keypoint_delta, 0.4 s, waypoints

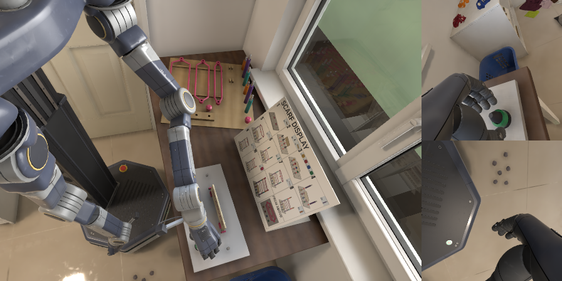R -326 1192 183, -76 58 29, 41 78 -48, 96, tips 15 -12 123, 21 106 124, 4 106 125, -13 107 122, -28 104 102. L 64 856 112, -1 100 4, -58 -4 81, 37, tips 15 -21 124, 21 -73 125, 4 -73 125, -12 -74 122, -28 -75 109. Base. Camera 1656, 10 85 52, 99 -12 0

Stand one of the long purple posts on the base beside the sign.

R500500500500500500500500500t500500500 L515448546504501492497500509t501496500i500504500m500503500r500503500l500503500 B500500500
